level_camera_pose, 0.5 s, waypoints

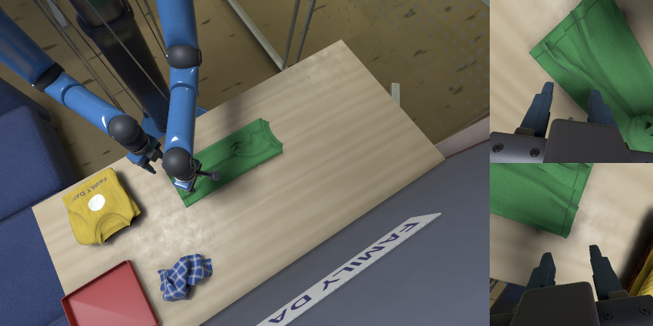R -308 889 267, 9 99 -14, -46 -8 -88, 46. L -173 884 203, 0 100 0, 31 0 95, 46. Base. Camera 993, 0 96 29, 100 0 0
R423722317509599486454492412046 L457721301500600500531500595046 B500500500

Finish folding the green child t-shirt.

R432735319509599486419499441046 L452734291500600500579500561046
